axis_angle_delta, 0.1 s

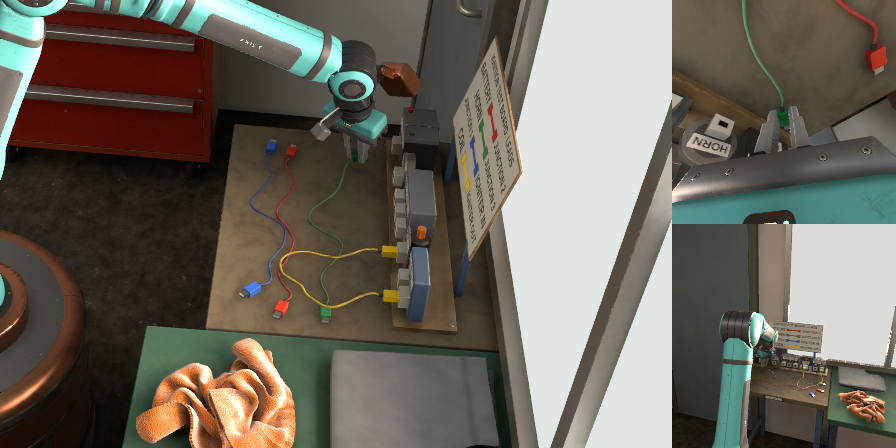R 803 163 54, 15 24 -96, -85 53 0, 15. Camera 673 -1550 1312, 5 77 -64, 99 2 10

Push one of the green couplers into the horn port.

position: 0.5 -1.7 0.1; rotation: 0.00 0.00 -1.00 20.0; gripper: 0.0
